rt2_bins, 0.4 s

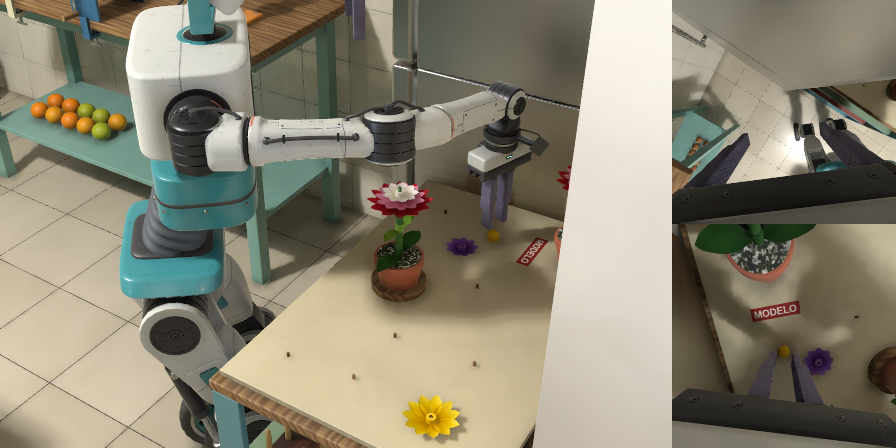R 600 -106 883, 0 -1 -100, -86 -51 1, 27. L 378 287 1155, 0 0 -100, 0 -100 0, 128. Base. Camera 145 -1532 1890, 8 82 -57, 99 -12 -3

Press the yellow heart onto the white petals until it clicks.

0 128 128 118 128 128 128 182 128 128 128 128 128 128 0 128 128 128
